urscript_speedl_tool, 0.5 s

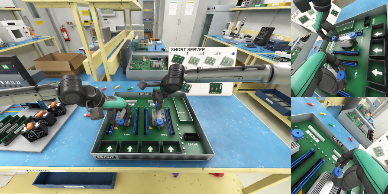R 59 352 397, 1 100 -1, -18 1 98, 28, tips 15 24 124, 24 66 125, 6 68 125, -10 43 56, -22 42 51. L -100 351 293, 1 100 0, -76 1 -65, 28, tips 17 -25 124, 23 -68 125, 5 -67 125, -10 -43 56, -22 -42 51. Base. Camera 434, 0 61 79, 100 0 0

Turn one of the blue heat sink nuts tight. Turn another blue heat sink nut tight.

speedl(in_tool([0.005, -0.001, -0.002, 0.01, -0.01, -1.48]), a=5) # right
rq_move(175) # right
set_thumb([0.000, 0.000, 0.000]) # right
set_index([0.000, 0.002, 0.000]) # right
set_middle([0.000, 0.002, 0.000]) # right
set_ring([0.000, -0.005, 0.015]) # right
set_little([0.001, -0.005, 0.012]) # right
speedl(in_tool([0.000, 0.003, 0.001, 0.00, 0.01, -1.46]), a=5) # left
rq_move(176) # left
set_thumb([-0.004, 0.000, 0.000]) # left
set_index([0.002, -0.002, 0.000]) # left
set_middle([0.002, -0.005, 0.000]) # left
set_ring([0.000, 0.004, 0.012]) # left
set_little([0.001, 0.007, 0.013]) # left
set_base([0.000, 0.000, 0.000])
